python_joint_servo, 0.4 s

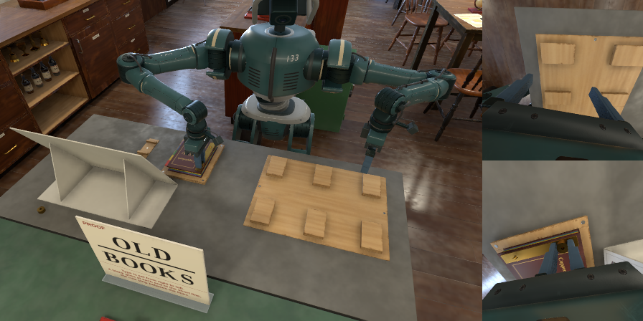R joints 94 54 -104 122 -94 80 165, 374 -203 44, 0 0 -100, 99 -11 0, 20. L joints 82 84 -71 127 96 -100 -62, 330 349 139, -1 0 -100, 97 -26 -1, 110. Torso joints 347. Base. Camera 1170 125 820, -72 -16 -67, -23 97 1
right.servo_j([1.641, 0.947, -1.813, 2.137, -1.634, 1.393, 2.871])
right.gripper.move(0.020)
left.servo_j([1.432, 1.466, -1.243, 2.209, 1.679, -1.742, -1.084])
left.gripper.move(0.110)
torso.move(0.347)
base.move(0.000, 0.000, 0.000)

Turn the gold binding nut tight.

right.servo_j([1.651, 0.946, -1.824, 2.139, -1.631, 1.389, 2.002])
right.gripper.move(0.035)
left.servo_j([1.433, 1.466, -1.242, 2.208, 1.680, -1.743, -1.084])
